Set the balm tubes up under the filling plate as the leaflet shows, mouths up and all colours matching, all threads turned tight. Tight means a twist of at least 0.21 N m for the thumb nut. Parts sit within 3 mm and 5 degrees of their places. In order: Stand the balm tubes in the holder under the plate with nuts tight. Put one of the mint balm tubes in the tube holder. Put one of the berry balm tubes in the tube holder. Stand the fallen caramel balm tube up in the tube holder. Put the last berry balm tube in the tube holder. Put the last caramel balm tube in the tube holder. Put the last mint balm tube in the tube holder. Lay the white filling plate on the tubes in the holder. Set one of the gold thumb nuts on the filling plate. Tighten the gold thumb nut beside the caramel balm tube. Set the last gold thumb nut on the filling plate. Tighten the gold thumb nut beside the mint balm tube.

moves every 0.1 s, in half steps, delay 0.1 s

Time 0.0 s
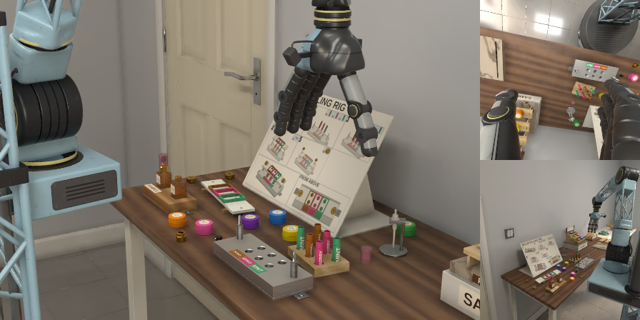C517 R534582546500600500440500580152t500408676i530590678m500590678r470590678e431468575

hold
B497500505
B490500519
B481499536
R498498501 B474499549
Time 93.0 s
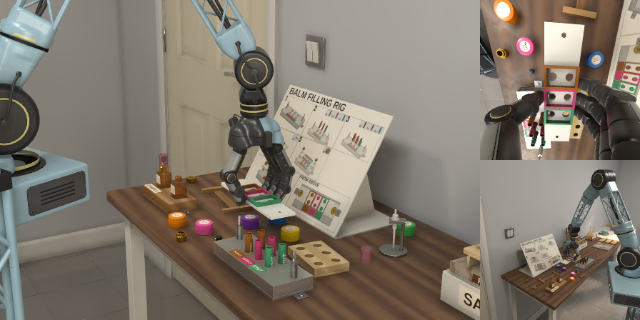C517 R508636620503600501589497546052t500461676i530537678m500537678r470537678e436474615

R531474388498494499500
R528478396
R524492417500496500500
R518508439
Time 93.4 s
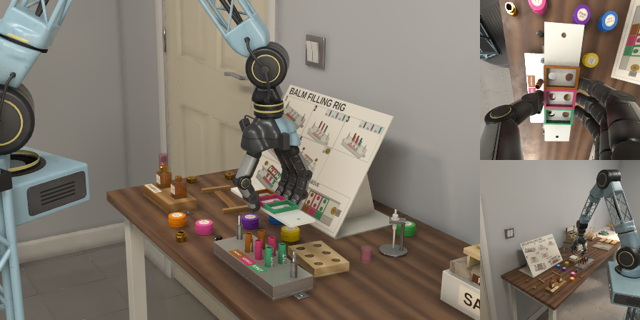C517 R514631597503600501587497549052t500461676i530537678m500537678r470537678e438474605

R508522465
R503522488
R500514500
hold
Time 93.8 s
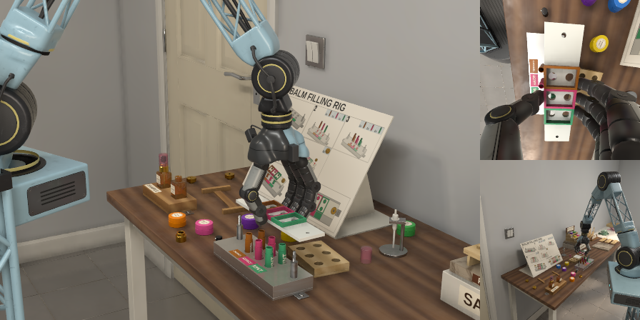C517 R516635591502600502587497550052t500461676i530537678m500537678r470537678e442476603

hold
hold
hold
R489502495
R478506489
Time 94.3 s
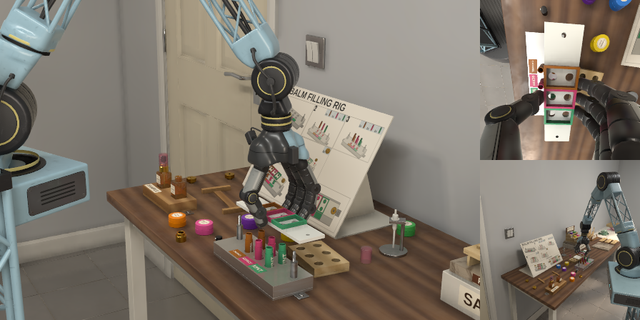C517 R516635591503600501587497549052t500461676i530537678m500537678r470537678e442476603

R471508485
R471510485
R480512490
R490514497
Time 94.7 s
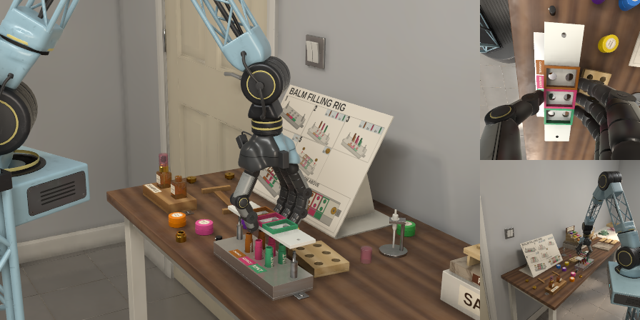C517 R510637588503600501587497549052t500461676i530537678m500537678r470537678e441475601

R498512499
R500508500
R500504500
R500506500
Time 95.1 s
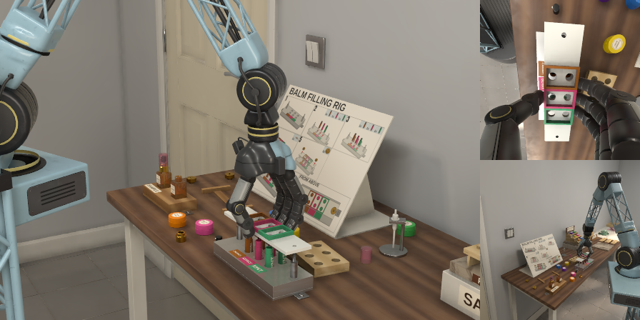C517 R509640587503600501587497549052t500461676i530537678m500537678r470537678e442476601

R500508500
R499508498
hold
R500500500
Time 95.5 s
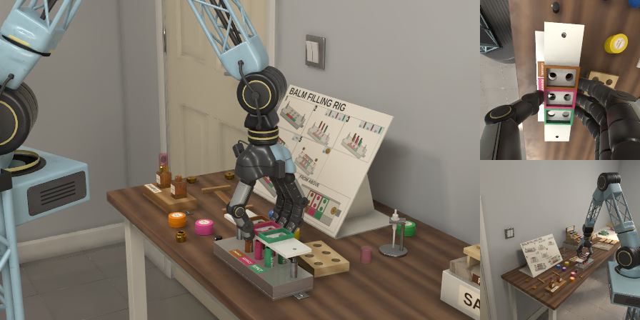C517 R509641587503600501587497549052t500461676i530537678m500537678r470537678e443477601

hold
hold
R500506500
R500514500
R500518500
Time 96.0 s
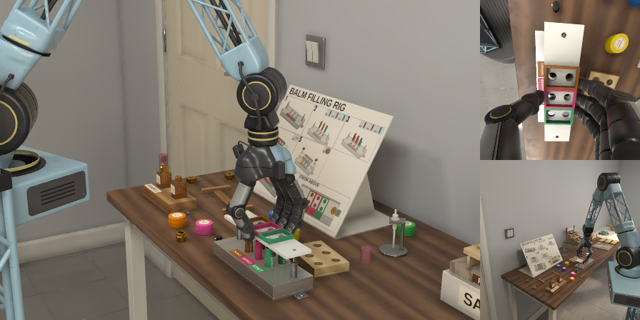C517 R509642587503600501587497549052t500461676i530537678m500537678r470537678e445478601

R500516500
R498510499
R500506500t500512498i500492499m500492499r500492499
R499504502t500504500i500497500m500497500r500497500
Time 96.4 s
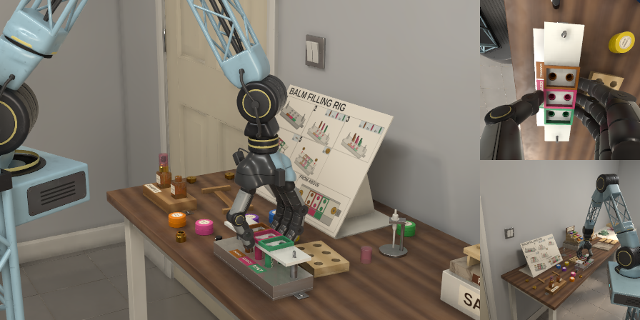C517 R509645587503600501587497549052t500461676i530537678m500537678r470537678e447479601

Rt500499500i500501500m500501500r500501500
hold
Ri500501500m500501500r500501500
R500502500t500499500i500501500m500501500r500501500
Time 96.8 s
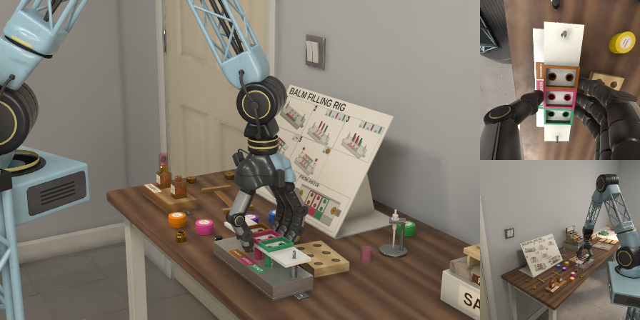C517 R509646587503600501587497549057t500459676i530539678m500539678r470538678e447479601

Rt500497500i500503500m500503500r500503500
Rt500493500i500507500m500507500r500507500
Rt500490500i500509500m500509500r500510500
Rt500493500
Rr500504500
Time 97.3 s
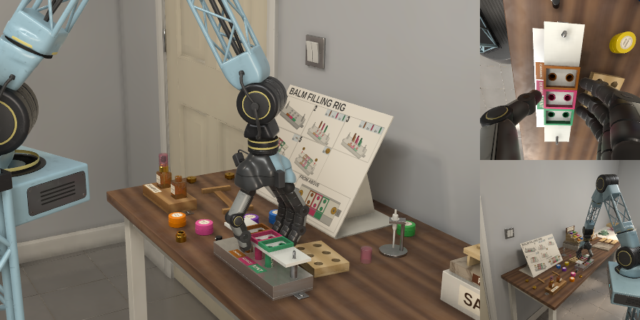C517 R509646587503600501587497549071t500452676i530546678m500546678r470546678e447479601

hold
Rt500496501i500506501m500504501r500506501
Rt500490503i500523501m500514503r500523501
Rt500474503i500546497m500528502r500546497
Rt500465500i500564480m500535499r500564481
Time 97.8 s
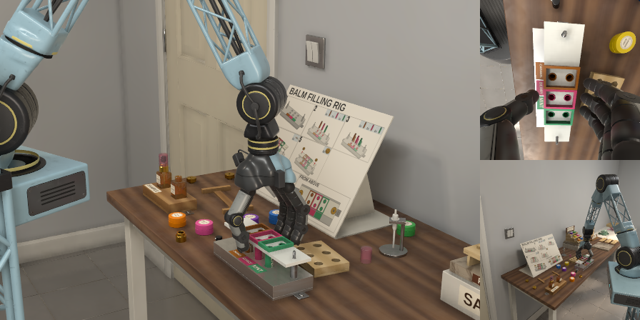C517 R509646587503600501587497549091t500443678i530563680m500557681r470564680e447479601

Rt500471498i500544484r500544484
Ri500524487m500515497r500524486
Ri500512491r500512490
Rt500495498
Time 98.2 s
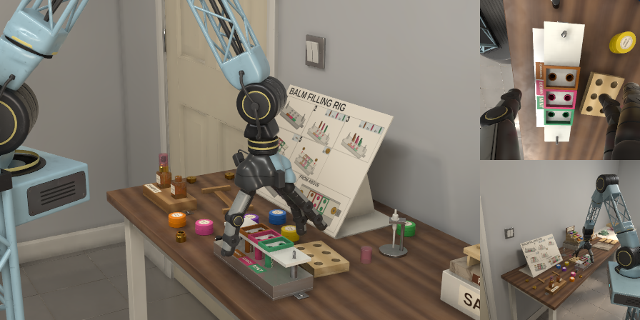C517 R509646587503600501587497549152t500412677i530618663m500588679r470617664e447479601

Rt500497499
R500486500t500502499i500502498m500496500
R499464502t500506500m500493500
R497438518500498500500t500509500m500491500
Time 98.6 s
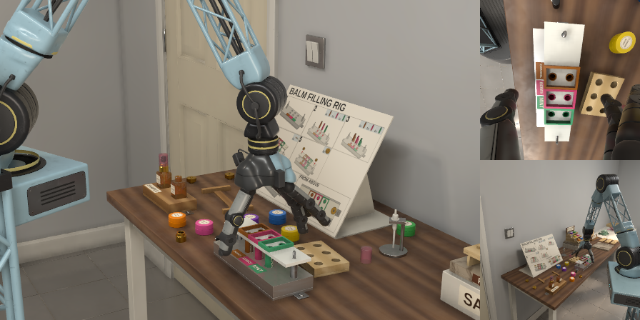C517 R509644587503600501587497549152t500411676i530623658m500587679r470625657e444477601

R492418541500496500500t500510500m500490500
R486432575500488500500t500509499m500490499
R481468609500480500500t500508499m500490499
R479502627500474500500t500506500m500490500
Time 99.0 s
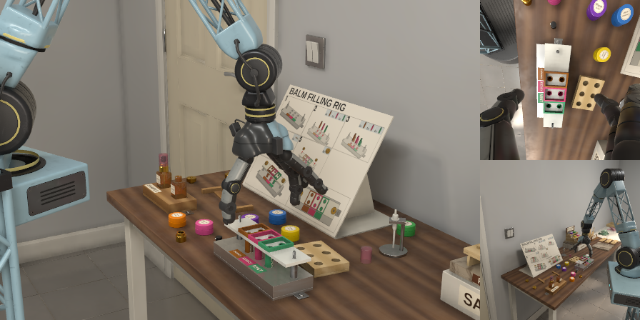C517 R507630599503600502583496555128t500422676i530622659m500574678r470625657e431471606

R479518629500474500500t500506500m500490500
R477522629502476501500t500507500m500489500e504508551
R477524629502478501500t500508500m500489500
R473524628502478501500t500508500m500489500
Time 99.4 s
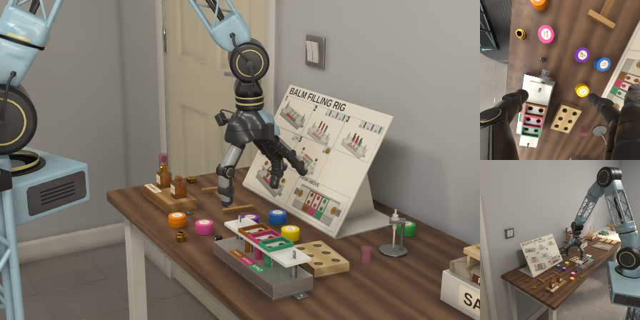C517 R503633624503600502573496568110t500429676i530622659m500563678r470625657e431472614

R470524625502476501500t500508500m500489500
R468524624502476499500t500509500m500489500
R463524625502476499500t500509499m500489500
R458522623502478501500t500509499m500488500
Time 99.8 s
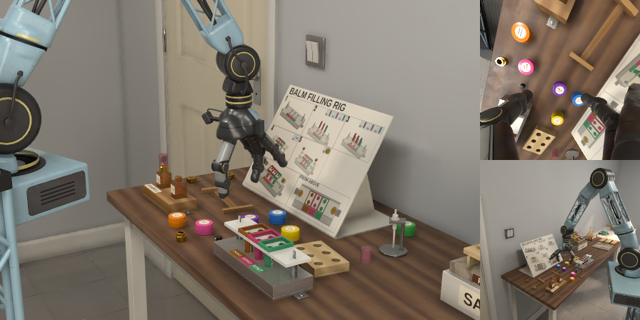C517 R497638651503600503560496580088t500438676i530622659m500549678r470625657e432475626

R454524622502478501500t500509500m500488500
R452524619502476501500t500509500m500488500
R447524618502476501500t500510500m500495500
R445522617502478499500t500511500m500496500
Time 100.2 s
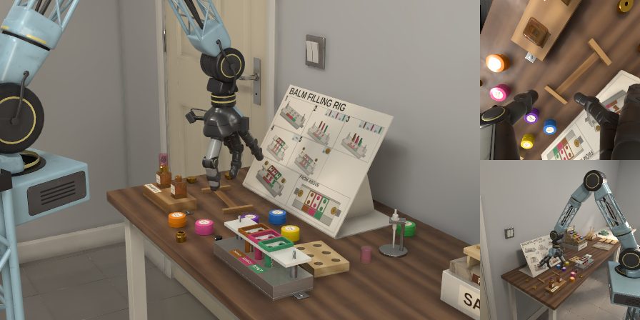C517 R487643678502600503545496589064t500448676i530622659m500535678r470625657e432479639

R441524616502478499500t500512500
R442522614502476501500t500512500
R442522612502476501500t500501500m500498500
R447520601502480501500t500505499i500501499m500489498r500497503
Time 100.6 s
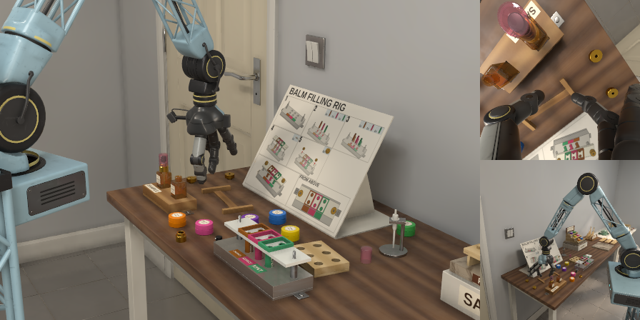C517 R474649706501600504527496596046t500462676i530622659m500531678r470625657e429486655

R456518587502484499500t500502500i500503497m500499500r500500501
R469512562502488499500t500505500i500503497m500502500
R480508540502492501500t500501500i500503497m500502500
R487504521t500503500i500504496m500503500
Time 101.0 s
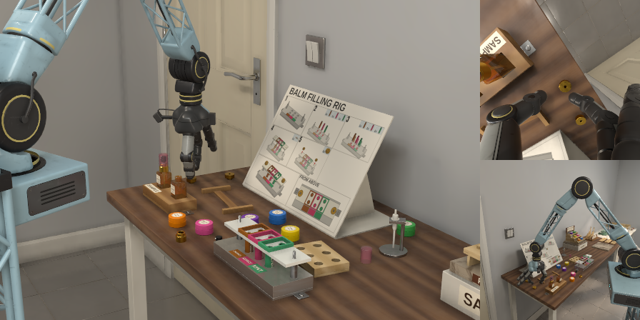C517 R466652722501600504517495598040t500464676i530622660m500528678r470625657e426490663

R495500509500498500500r500501499
hold
R501500498i500503497
Rr500502498
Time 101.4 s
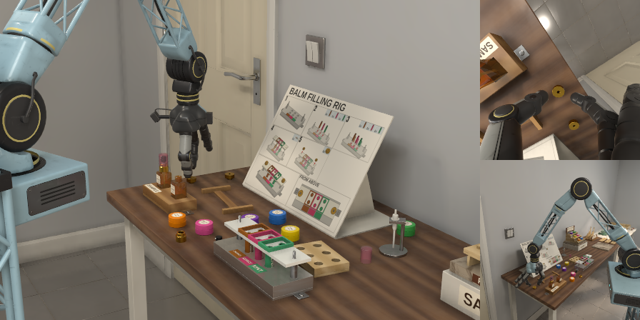C517 R464653725501600504515496599040t500467676i530621660m500530678r470623659e426491664

hold
Ri500503497
R501504498502500501500
R502512494i500503497
R502518494i500503497
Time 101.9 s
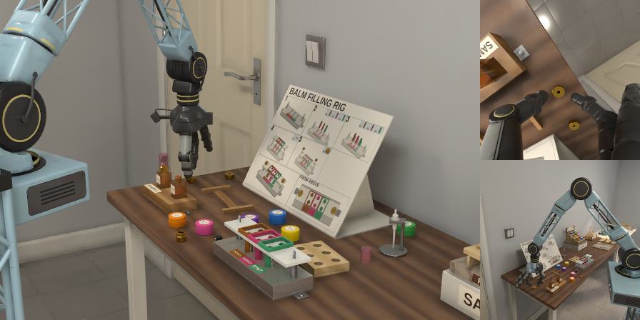C517 R464653725501600505514495599040t500467676i530619662m500530678r470623659e426491664

R501524498i500503497
R500524500i500503497
R502518499i500507494r500502498
R502510501t500503500m500497500
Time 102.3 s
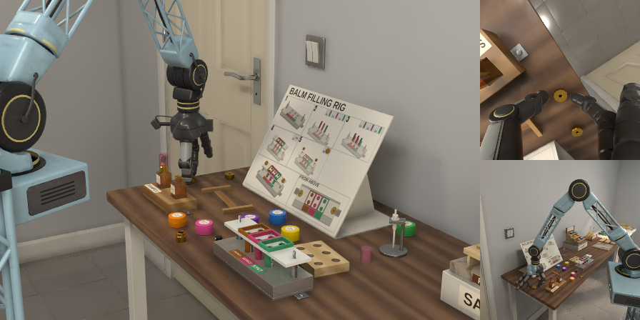C517 R464658724501600505515495599040t500467676i530617664m500530678r470623659e429493666

R500506500t500507500m500494500
Rt500510500m500491500
Rt500501500m500499500
Rt500503499i500499500m500495499r500501499
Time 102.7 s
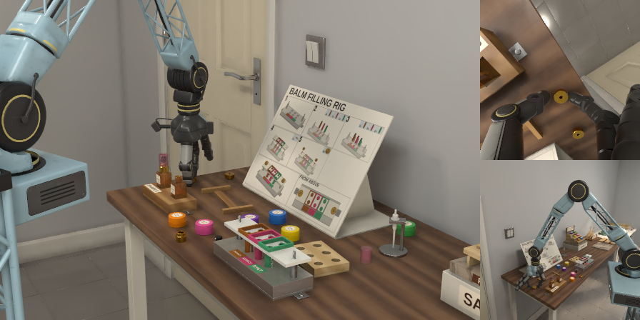C517 R464659724501600505515495599028t500473676i530624658m500524678r470622660e429494667

Rt500506498i500496504m500490497r500498502
Rt500509498i500492507m500487496r500494505
Ri500492506r500492506
Rt500508498i500492506r500491506
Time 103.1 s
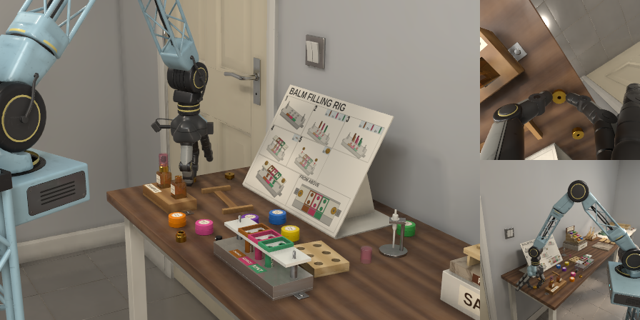C517 R464659724501600505515495599023t500474675i530619662m500521677r470619662e429494667

R500492500i500493505m500490497r500493505
R500476500i500492505r500492505
R505468483r500492505
R513472456i500495503
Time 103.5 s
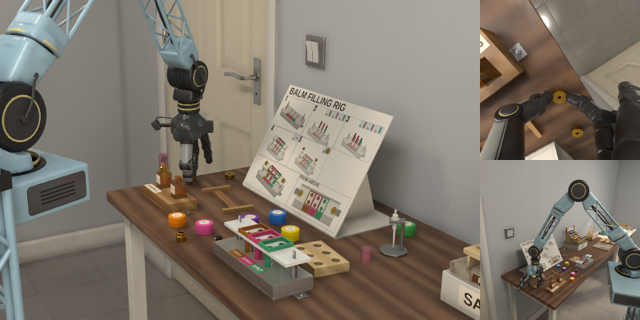C517 R465656724501600505514495599022t500475675i530607670m500521677r470607670e428491664

R522478423i500494503m500489496r500495503
R530480396
R532480382i500495502r500497501
R534480379i500495502
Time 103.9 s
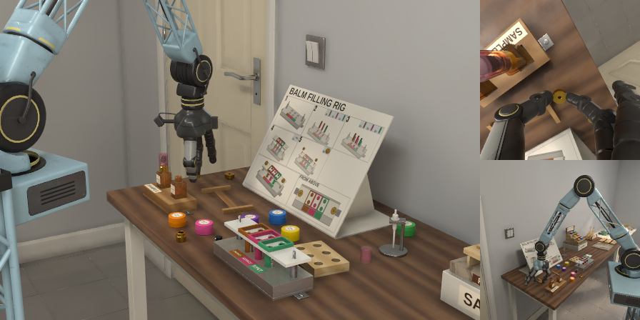C517 R469652709501600505514494599022t500475675i530601673m500521677r470602674e430486654

R533478380i500495502r500498501
R534478379i500496502r500496502
R533480380500496500500
R532482382500492500500
